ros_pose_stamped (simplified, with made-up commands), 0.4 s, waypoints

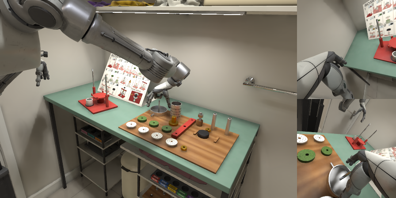R 643 -348 905, -1 0 -100, -24 97 0, 104, tips 9 -10 133, 26 112 135, 7 113 135, -11 43 71. L 371 236 1032, 0 0 -100, -82 -57 0, 104, tips 9 10 133, 25 -112 135, 6 -113 135, -11 -113 131. Base. Camera -316 -718 1370, 84 38 -38, 43 -90 3
right_pose: {position: {x: 0.6429, y: -0.3484, z: 0.9053}, orientation: {x: 0.120, y: -0.993, z: 0.000, w: 0.003}}
right_gripper: {position: 0.1037}
right_thumb: {thumb_x: 0.0088, thumb_y: -0.0100, thumb_z: 0.1331}
right_index: {index_x: 0.0255, index_y: 0.1122, index_z: 0.1348}
right_middle: {middle_x: 0.0069, middle_y: 0.1128, middle_z: 0.1354}
right_ring: {ring_x: -0.0109, ring_y: 0.0432, ring_z: 0.0712}
left_pose: {position: {x: 0.3708, y: 0.2363, z: 1.0318}, orientation: {x: 0.887, y: -0.461, z: -0.001, w: 0.001}}
left_gripper: {position: 0.1037}
left_thumb: {thumb_x: 0.0088, thumb_y: 0.0100, thumb_z: 0.1331}
left_index: {index_x: 0.0249, index_y: -0.1124, index_z: 0.1349}
left_middle: {middle_x: 0.0065, middle_y: -0.1126, middle_z: 0.1353}
left_ring: {ring_x: -0.0113, ring_y: -0.1132, ring_z: 0.1313}
base: {forward: 0.0000, left: 0.0000, turn_left: 0.000}

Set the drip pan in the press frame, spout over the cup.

right_pose: {position: {x: 0.6431, y: -0.3492, z: 0.8835}, orientation: {x: 0.120, y: -0.993, z: 0.002, w: 0.002}}
right_gripper: {position: 0.0965}
right_thumb: {thumb_x: 0.0098, thumb_y: -0.0030, thumb_z: 0.1341}
right_index: {index_x: 0.0255, index_y: 0.1052, index_z: 0.1358}
right_middle: {middle_x: 0.0069, middle_y: 0.1078, middle_z: 0.1354}
right_ring: {ring_x: -0.0109, ring_y: 0.0432, ring_z: 0.0714}
left_pose: {position: {x: 0.3704, y: 0.2361, z: 1.0318}, orientation: {x: 0.887, y: -0.461, z: 0.000, w: 0.002}}
base: {forward: 0.0000, left: 0.0002, turn_left: 0.000}
